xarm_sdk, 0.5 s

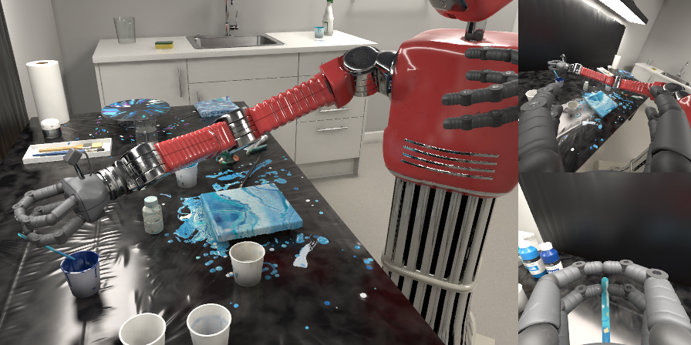R 836 -551 171, 93 -32 -18, -32 -95 1, 0, tips 18 -8 130, 18 5 130, -18 11 130, -18 -11 131. L 473 35 401, -7 -98 -16, -97 3 25, 126, tips 18 74 147, 18 -74 147, -18 -74 147, -18 74 147. Camera 1158 91 560, -78 -45 -43, -50 86 0
right.set_servo_cartesian([835.9, -551.0, 170.8, 177.3, -79.4, -16.0])
right.set_gripper_position(0)
right.move_thumb(18.4, -8.3, 130.1)
right.move_index(18.4, 4.7, 129.9)
right.move_middle(-18.4, 11.0, 130.5)
right.move_ring(-18.4, -10.7, 130.7)
left.set_servo_cartesian([472.8, 34.9, 401.2, 122.6, -72.5, -35.4])
left.set_gripper_position(850)
left.move_thumb(18.4, 74.0, 146.6)
left.move_index(18.4, -74.1, 146.5)
left.move_middle(-18.4, -74.1, 146.5)
left.move_ring(-18.4, 74.1, 146.5)

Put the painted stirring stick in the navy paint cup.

right.set_servo_cartesian([822.0, -547.5, 143.6, 179.2, -79.8, -18.4])
right.move_thumb(18.4, -6.6, 129.1)
right.move_index(18.4, 1.8, 128.2)
right.move_middle(-18.4, 7.1, 128.6)
right.move_ring(-18.4, -6.9, 128.6)
left.set_servo_cartesian([472.8, 35.0, 401.1, 122.7, -72.5, -35.5])
